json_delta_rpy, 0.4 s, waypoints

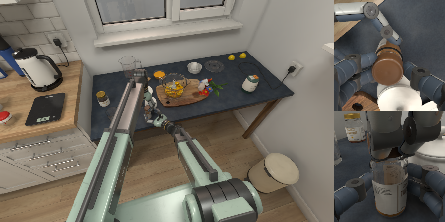R 650 -68 48, 84 52 -17, 52 -85 0, 35, tips 0 -26 145, 12 26 146, -12 26 146. L 656 -63 102, -2 -2 -100, 63 78 -3, 29, tips 0 23 145, 12 -22 146, -12 -24 146. Camera 33 -21 830, 60 -17 -78, -27 -96 0

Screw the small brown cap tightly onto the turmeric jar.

{"right": {"position": {"x": -0.7, "y": 0.4, "z": 0.4}, "rotation": {"roll": -0.1, "pitch": -0.1, "yaw": 0.6}, "grip": 0.32, "thumb": {"thumb_x": 0.0, "thumb_y": -3.7, "thumb_z": -0.1}, "index": {"index_x": 0.0, "index_y": 3.2, "index_z": 0.1}, "middle": {"middle_x": 0.0, "middle_y": 3.2, "middle_z": 0.1}}, "left": {"position": {"x": 1.0, "y": -0.3, "z": -2.5}, "rotation": {"roll": 0.0, "pitch": -0.2, "yaw": -0.6}, "grip": 0.26, "thumb": {"thumb_x": 0.0, "thumb_y": 3.6, "thumb_z": 0.2}, "index": {"index_x": 0.0, "index_y": -3.3, "index_z": 0.1}, "middle": {"middle_x": 0.0, "middle_y": -3.2, "middle_z": 0.1}}}
